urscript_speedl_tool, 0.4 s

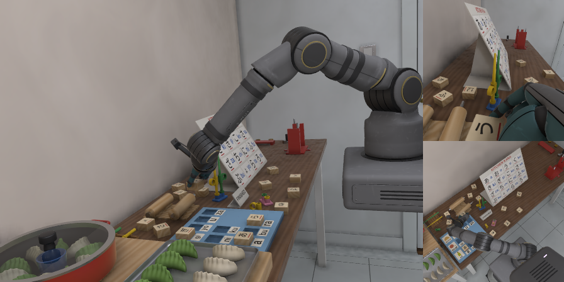R -76 284 953, -53 75 41, 61 0 79, 22, tips 13 16 104, 12 62 106, 5 38 53. Base. Camera 404, -2 18 98, 99 10 0

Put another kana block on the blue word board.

speedl(in_tool([0.001, 0.000, -0.001, 0.00, 0.00, 0.00]), a=5)
rq_move(236)
set_thumb([0.000, 0.000, 0.000])
set_index([0.000, 0.000, 0.000])
set_middle([0.000, 0.000, 0.000])
set_base([-0.076, 0.074, 0.001])
